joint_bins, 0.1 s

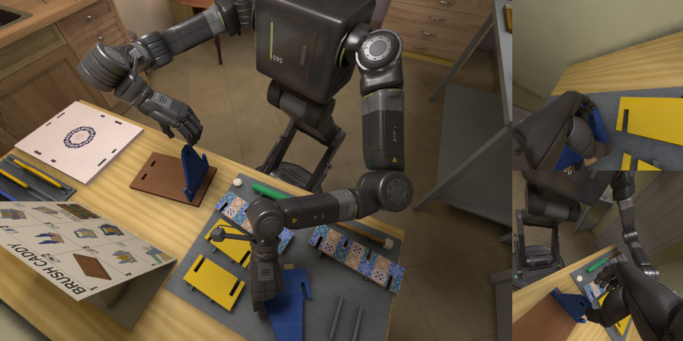R joints 77 23 -56 80 108 -103 -68, 441 -66 249, 3 1 -100, -63 78 -1, 47, tips 15 16 124, 21 78 125, 4 77 125, -13 77 121, -28 80 110. L joints 46 37 -48 88 19 -88 84, 569 304 46, 9 -8 -99, -66 -75 0, 46, tips 15 -6 125, 16 -89 126, 6 -44 63, -10 -41 57, -22 -41 51. Torso joints 346. Base. Camera 637 382 720, -42 -39 -82, -67 74 -1

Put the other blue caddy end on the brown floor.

128 128 128 128 128 128 128 125 128 128 128 128 128 128 128 128 128 128 128 128 128 128 128 124 137 131 138 131 137 136 82 128 129 128 128 127 128 128 128 128 128 127 128 128 128 128 128 128 128 128
